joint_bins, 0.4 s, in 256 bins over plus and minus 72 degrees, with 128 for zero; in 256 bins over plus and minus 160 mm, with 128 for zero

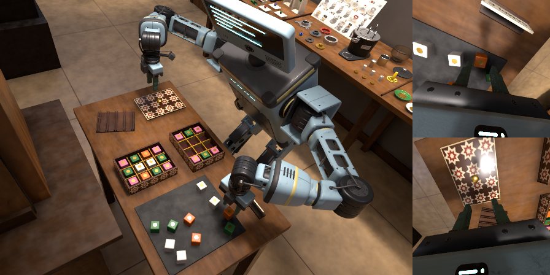R joints 132 68 -85 125 101 -99 60, 413 -308 148, 0 0 -100, 3 100 0, 45. L joints 127 67 -93 119 93 -90 61, 446 324 78, 0 0 -100, -16 99 0, 40. Torso joints 338. Base. Camera 880 624 968, -45 -50 -74, -82 57 11

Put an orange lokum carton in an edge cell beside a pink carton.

128 128 128 128 128 128 128 105 123 128 126 128 124 132 129 94 128 128 128 128
